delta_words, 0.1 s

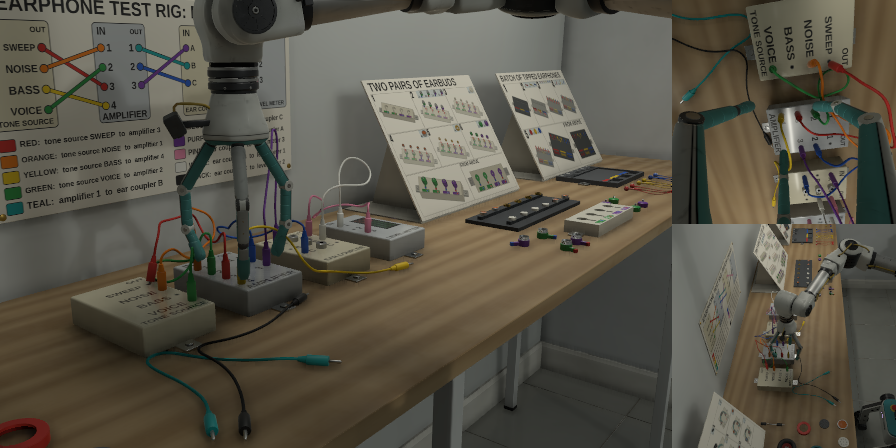R -121 248 815, 0 100 0, -21 0 98, 99, tips 0 -56 199, 48 28 200, -48 28 199. Base. Camera 318, 0 25 97, 100 0 0

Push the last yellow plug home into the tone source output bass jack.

R right 1 up 7 near 1 open 1t500500500i500500500m500500500 B500500500
